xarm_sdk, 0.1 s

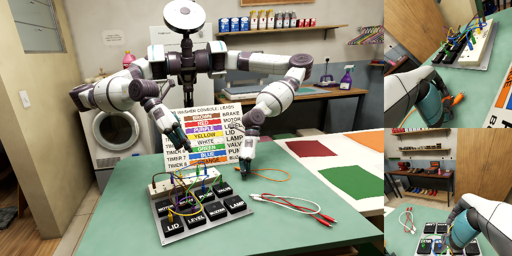R 786 -88 230, -1 52 -85, 100 0 -2, 14, tips 21 34 153, 23 82 155, 9 55 92. L 665 169 0, 1 0 -100, -91 42 -1, 0, tips 24 -42 133, 27 -69 135, 9 -55 80. Base. Camera 1442 -127 536, -93 8 -35, 11 99 -7
right.set_servo_cartesian([786.5, -87.9, 229.7, -178.9, -31.3, 89.4])
right.set_gripper_position(99)
right.move_thumb(21.4, 33.9, 153.1)
right.move_index(22.8, 81.9, 155.2)
right.move_middle(8.9, 54.6, 92.3)
left.set_servo_cartesian([665.2, 168.9, 0.3, -179.4, 0.6, -114.7])
left.set_gripper_position(0)
left.move_thumb(24.1, -42.2, 133.0)
left.move_index(27.2, -69.4, 135.4)
left.move_middle(8.5, -54.7, 79.9)
base.move(0.0, 0.0, 0.0)

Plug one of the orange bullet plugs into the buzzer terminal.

right.set_servo_cartesian([777.3, -42.1, 236.8, -178.9, -31.8, 89.4])
right.set_gripper_position(103)
right.move_thumb(21.2, 33.6, 153.1)
right.move_index(22.7, 81.8, 155.2)
right.move_middle(8.9, 54.6, 92.4)
left.set_servo_cartesian([665.4, 169.1, -0.5, -179.4, 0.5, -114.6])
left.set_gripper_position(3)
left.move_thumb(24.8, -46.8, 131.5)
left.move_index(28.0, -65.1, 133.2)
left.move_middle(8.5, -55.6, 78.1)
base.move(0.0, -0.2, 0.0)
